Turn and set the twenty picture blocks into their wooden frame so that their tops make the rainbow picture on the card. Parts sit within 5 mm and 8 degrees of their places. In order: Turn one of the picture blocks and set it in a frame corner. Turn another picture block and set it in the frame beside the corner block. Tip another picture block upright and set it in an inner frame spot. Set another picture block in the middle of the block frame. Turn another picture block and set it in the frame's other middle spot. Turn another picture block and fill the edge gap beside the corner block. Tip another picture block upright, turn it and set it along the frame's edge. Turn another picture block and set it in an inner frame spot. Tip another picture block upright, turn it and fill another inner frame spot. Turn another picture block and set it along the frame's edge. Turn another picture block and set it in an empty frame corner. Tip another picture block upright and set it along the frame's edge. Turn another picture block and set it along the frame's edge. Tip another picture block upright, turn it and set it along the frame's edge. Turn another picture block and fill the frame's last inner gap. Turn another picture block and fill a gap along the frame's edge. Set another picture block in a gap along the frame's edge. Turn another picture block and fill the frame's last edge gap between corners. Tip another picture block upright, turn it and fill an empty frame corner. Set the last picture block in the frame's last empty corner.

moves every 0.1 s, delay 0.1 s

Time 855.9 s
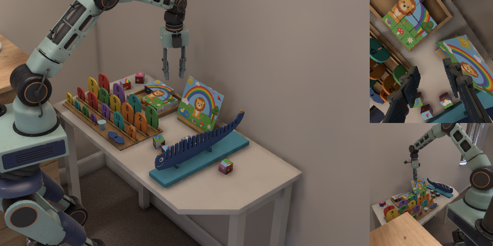C534 R492778749500600500598500518044e434675691

R514498438499546500500
R517501440499546501500
R520501442499545501500
R522501445499545500500
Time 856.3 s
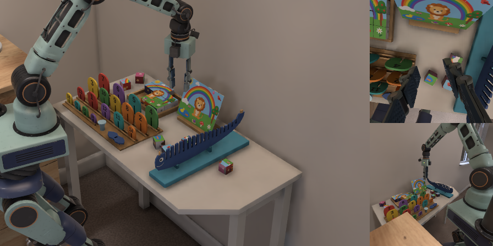C534 R498776721500600500586500450044e430668681

R526500449499545500500
R529500451499545500500
R533500453499545500500
R534500456499545500500
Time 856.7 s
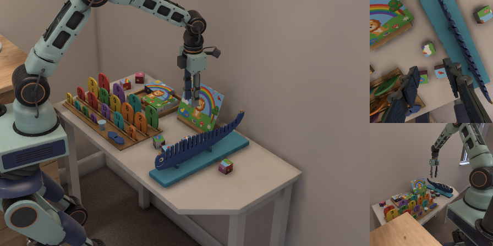C534 R509776698500600500535500406044e432668677

R537503457499545500500
R540508460499545499500
R540523463499543499500
R536544467499539499500
